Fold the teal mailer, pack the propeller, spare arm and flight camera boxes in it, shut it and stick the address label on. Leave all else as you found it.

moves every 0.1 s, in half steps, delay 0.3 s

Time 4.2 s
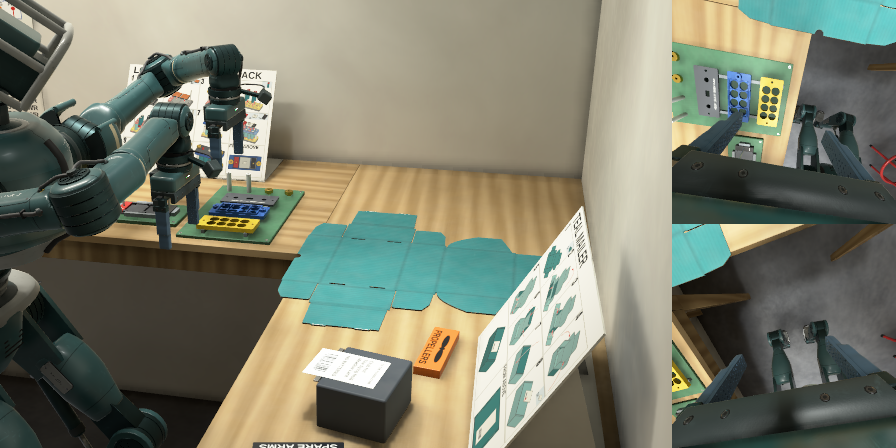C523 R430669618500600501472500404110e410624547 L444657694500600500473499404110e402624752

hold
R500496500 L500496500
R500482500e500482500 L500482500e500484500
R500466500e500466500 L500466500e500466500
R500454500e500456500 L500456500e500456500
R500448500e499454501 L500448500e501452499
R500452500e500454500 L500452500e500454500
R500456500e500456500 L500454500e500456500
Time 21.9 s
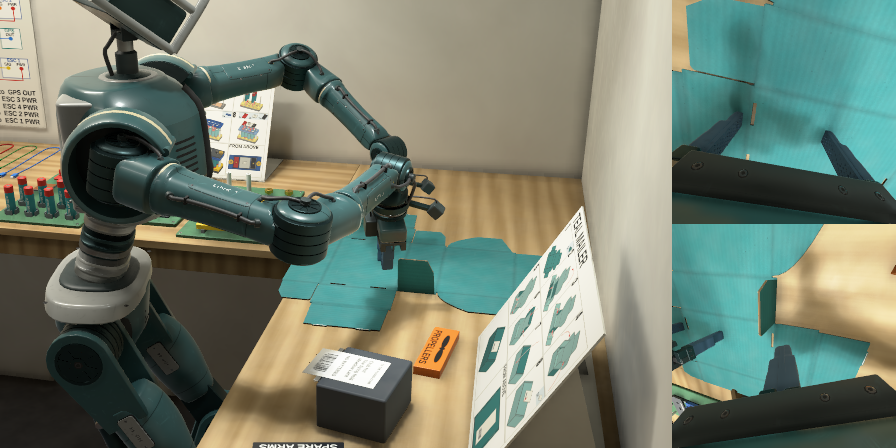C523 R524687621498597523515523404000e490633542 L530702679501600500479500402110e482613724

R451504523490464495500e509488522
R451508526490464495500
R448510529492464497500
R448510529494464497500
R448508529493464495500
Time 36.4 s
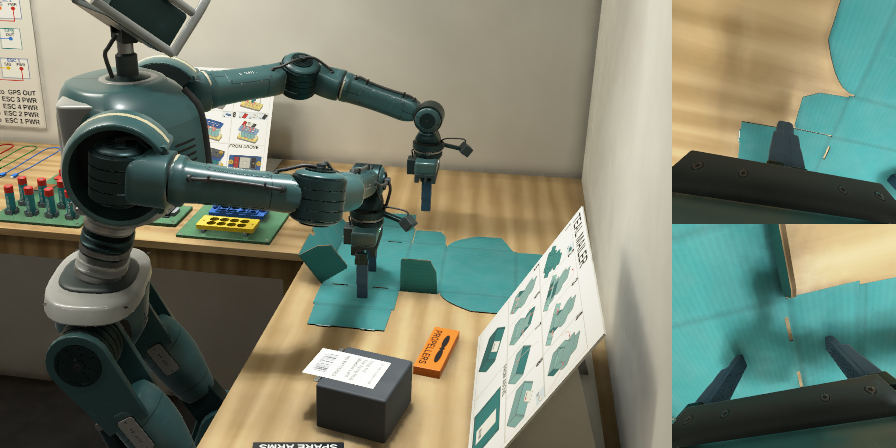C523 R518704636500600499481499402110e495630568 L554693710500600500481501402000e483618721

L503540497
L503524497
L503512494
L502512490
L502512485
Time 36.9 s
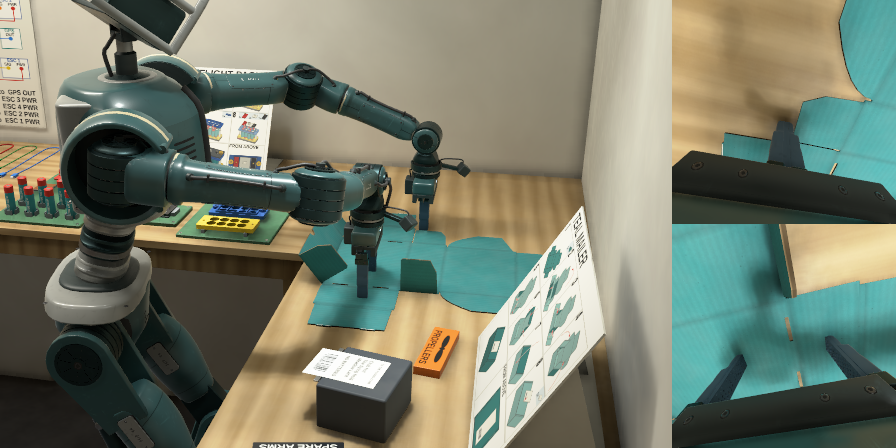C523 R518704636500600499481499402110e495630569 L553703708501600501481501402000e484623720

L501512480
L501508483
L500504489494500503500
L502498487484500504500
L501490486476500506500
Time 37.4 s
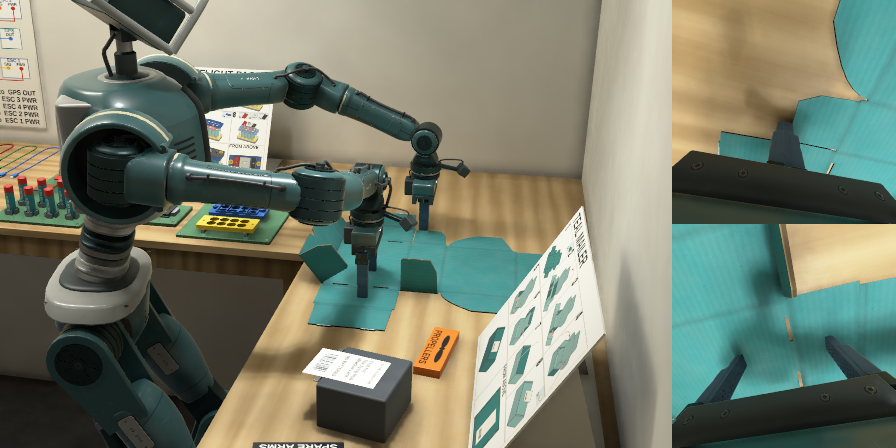C523 R518704636500600499481499402110e495630569 L553703707501600502481502402000e484623720

L501486483469500507500
L499486482463500507500
L498486477461502508500
L498484472463502510500
L495480456467502508500
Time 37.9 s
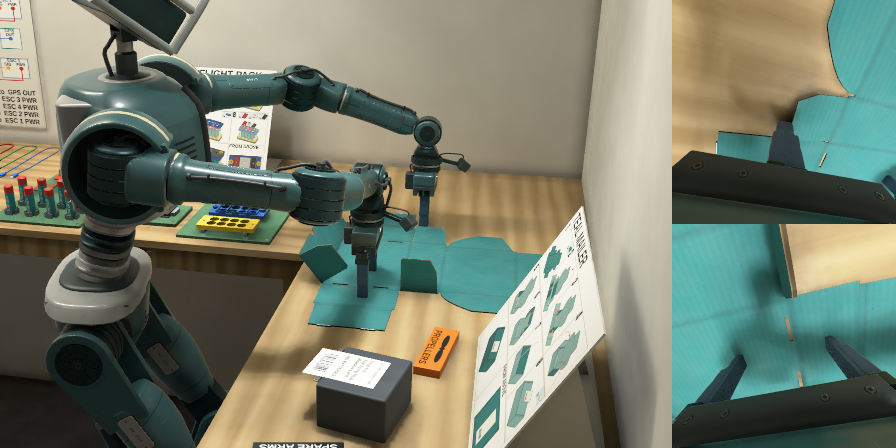C523 R518704636500600499481499402110e495630568 L553699706498598482482482403000e483625722

L493480442473502506500e501494501
L490482427483502505500e498486507
L493480442e497482514
L492484447503500500500e494476511
L494492446507500499500
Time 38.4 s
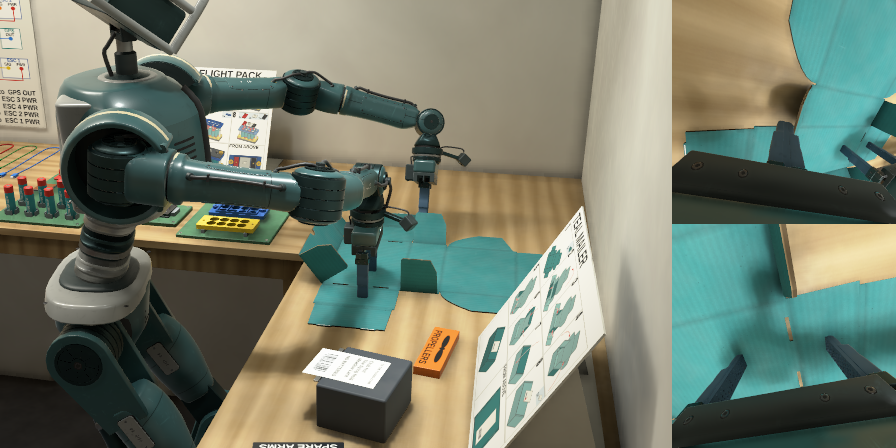C523 R518704636500600499481499402110e495630569 L551693696493591459483458411000e483626722

L494502446511500498500
L492516447517500498500
L495532453519500497500
L496540460517500498500
L498540474514500498500
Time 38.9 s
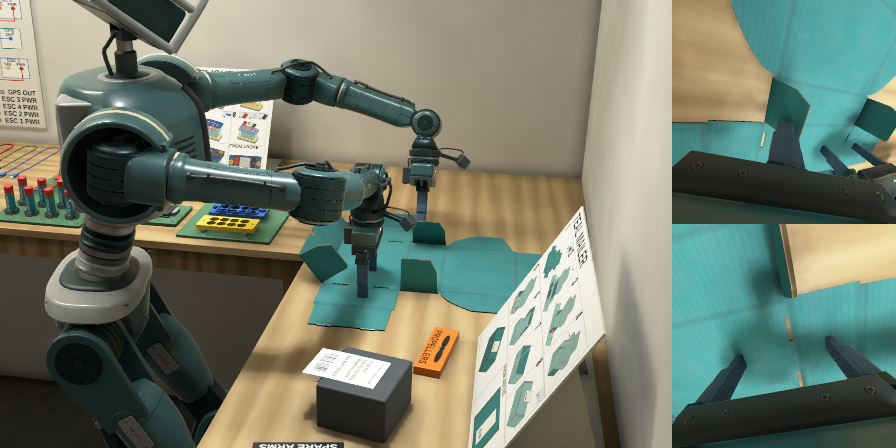C523 R518704636500600499481499402110e495630569 L548691681494595468482467407000e483621722

L499534484511502498500
L502522496
L503512500501500501500
hold
hold
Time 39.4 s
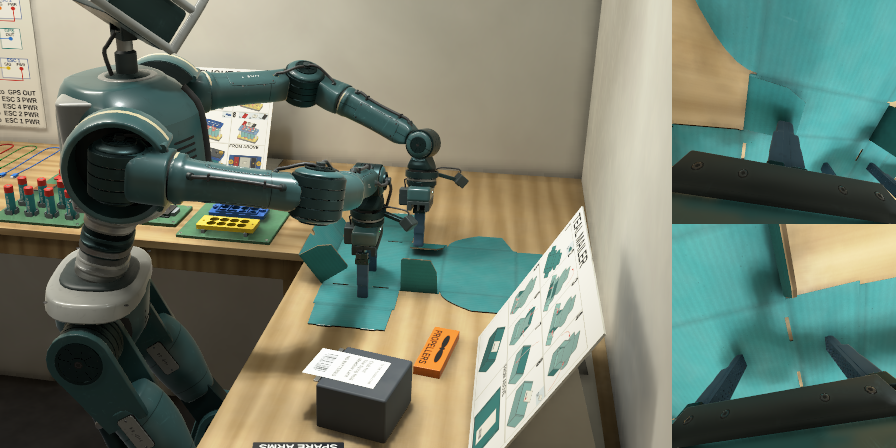C523 R518704636500600499481499402110e495630569 L547699674497598480481480404000e486622717

hold
hold
L506506503
hold
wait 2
L507490510494500503500
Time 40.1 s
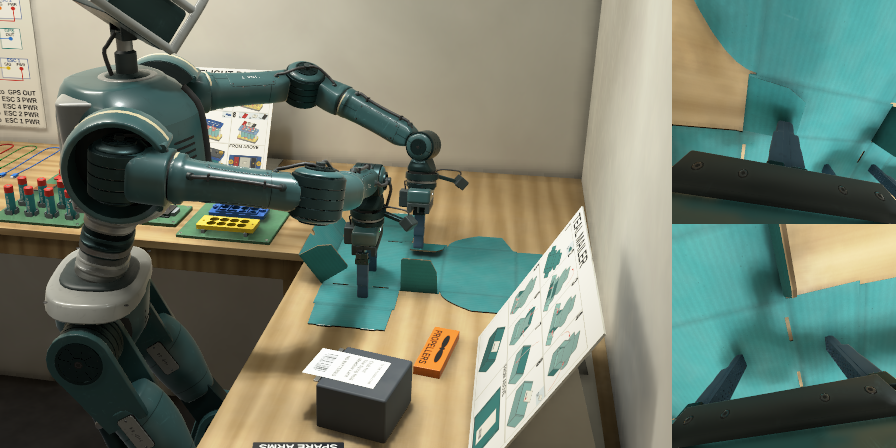C523 R518704636500600499481499402110e495630569 L547699674496598480481480404000e486622717

L510474523487500504500
L514464544480500505500e485494528
L516464559476500506500e486502526
L518476573477500505500e491510519
L516488580483502505500
L500486571493512501500
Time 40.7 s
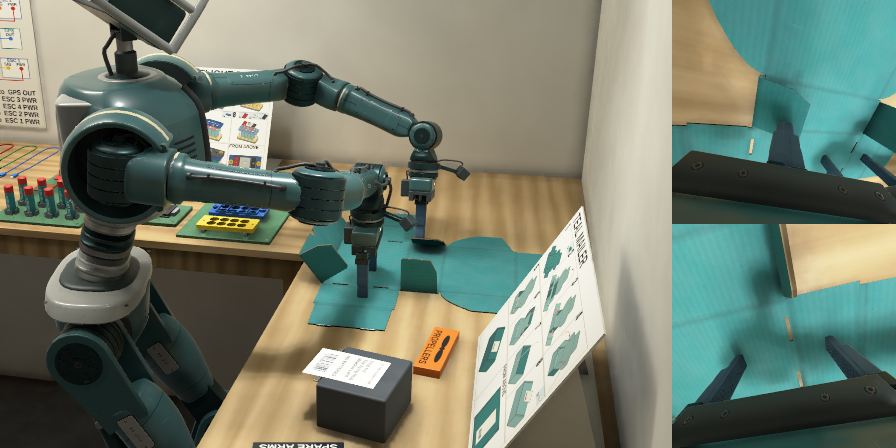C523 R518704636500600499481499402110e495631569 L548692681494595469482469407000e483621721

L479482554501524499500
L469476537507532499500
L462478524510534499500
L458478519510534496500
L458482519507534496500
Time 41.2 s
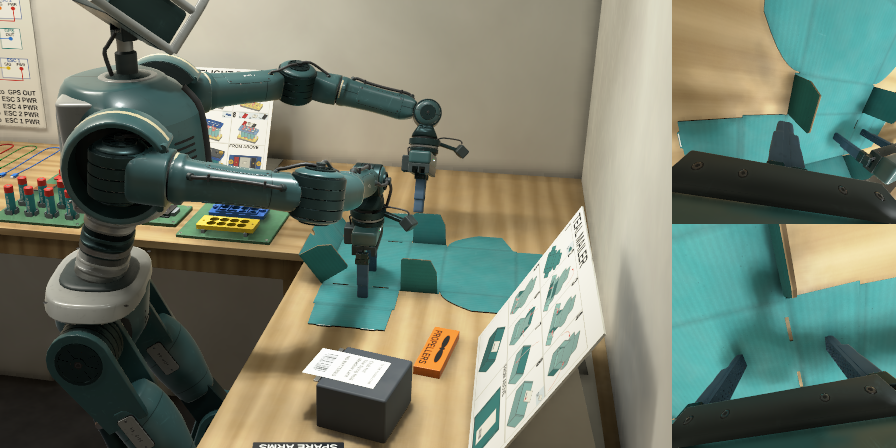C523 R518704636500600499481499402110e495630569 L547686698489592462471461413000e480621727

L457486521505534493500e469476537
L454492521500534492500
L451500523496532490500
L451508523495532488500
L449510525493532487500
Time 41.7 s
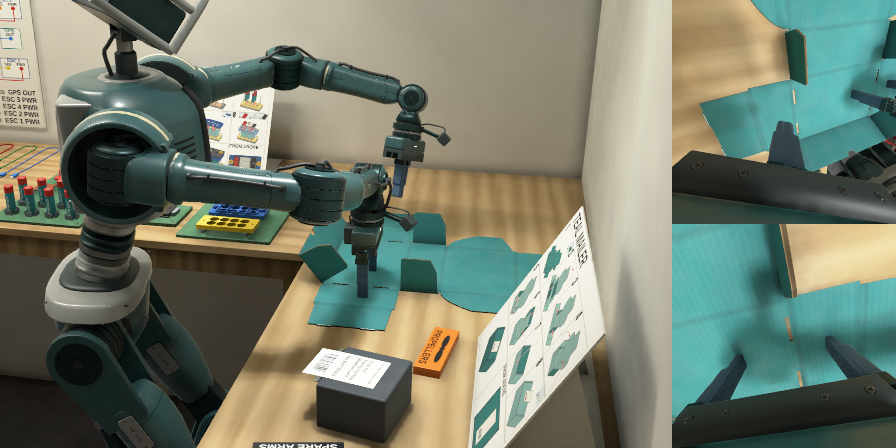C523 R518704636500600499481499402110e495631569 L534680703484595474442469424000e471615738

L449510525491532487500
L449510525491532487500
L449512525492532488500
L448512523491532487500
L449510525492530486500
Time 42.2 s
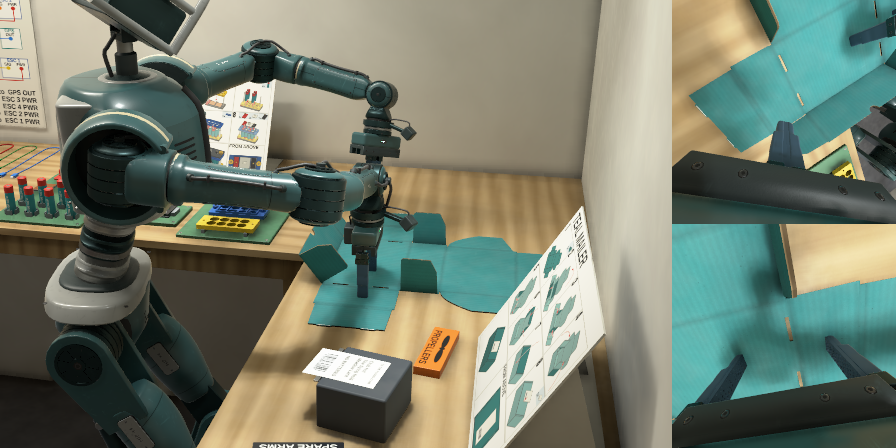C523 R518704636500600499481499402110e495631569 L517681710489595472417476450000e455616750

L448510523492530486500
L444514522492530488500
L430524515495524491500
L423538505496516496500
L448562488497510497500
